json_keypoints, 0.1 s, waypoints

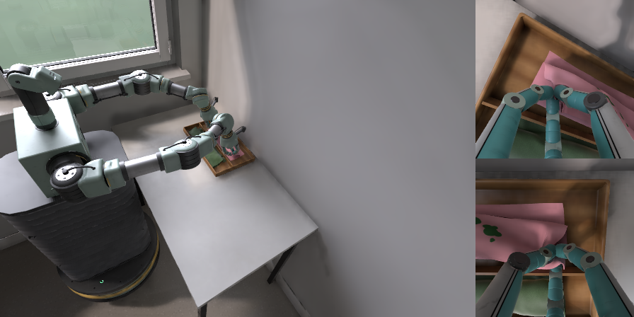R 718 -125 830, 32 1 -95, -45 -88 -16, 0, tips 0 -5 147, 6 4 148, -8 7 148. L 730 90 838, 40 1 -92, 79 -51 34, 1, tips 0 8 147, 7 -6 147, -6 -7 146. Base. Camera 167 -871 1788, 42 53 -73, 85 -52 11
{"right": {"points": [680.3, -126.7, 944.2, 723.0, -116.5, 832.0, 713.9, -134.0, 828.8], "thumb": [0.0, -4.6, 147.4], "index": [5.6, 4.2, 147.6], "middle": [-8.3, 6.7, 148.5]}, "left": {"points": [681.8, 88.5, 947.9, 738.3, 84.5, 841.6, 721.4, 95.5, 834.4], "thumb": [0.0, 7.5, 146.6], "index": [6.8, -6.2, 146.5], "middle": [-6.4, -7.0, 146.2]}, "base": [0.0, 0.0, 0.000]}

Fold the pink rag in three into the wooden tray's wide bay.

{"right": {"points": [680.0, -127.4, 930.8, 727.6, -112.5, 820.6, 713.7, -139.6, 815.2], "thumb": [0.0, 11.1, 138.5], "index": [-12.5, -7.1, 134.7], "middle": [12.1, -6.7, 134.7]}, "left": {"points": [684.2, 88.5, 930.2, 741.5, 84.3, 824.3, 724.4, 95.3, 816.8], "thumb": [0.0, -6.2, 139.2], "index": [-9.8, 5.2, 135.6], "middle": [8.6, 4.6, 136.2]}, "base": [-0.1, -0.2, 0.000]}
